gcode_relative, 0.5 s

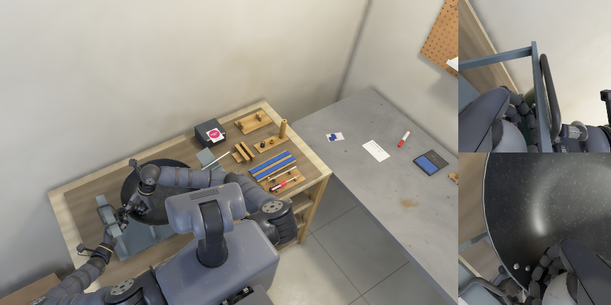R 511 117 179, -11 85 -51, 16 -49 -86, 0, tips 17 36 106, 19 55 108, 7 44 70, -9 40 62, -21 39 56. L 512 119 176, 2 -92 38, -96 8 25, 0, tips 18 -37 106, 19 -55 108, 6 -43 68, -10 -42 60, -21 -40 54. Base. Camera -295 183 1478, 52 -34 -78, -52 -85 2

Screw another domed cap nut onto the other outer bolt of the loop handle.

T1 G91 G1 X-0.9 Y1.2 Z2.4 A-13.3 B35.3 C-24.9 S0.0
T1 M100 (middle) 0.0 0.1 -2.6
T1 M100 (ring) -1.0 1.1 -0.7
T1 M100 (little) 0.0 1.0 -0.9
T2 G91 G1 X0.1 Y-0.3 Z0.1 A0.0 B0.0 C0.0 S0.1
T2 M100 (middle) 0.0 -1.0 -1.2
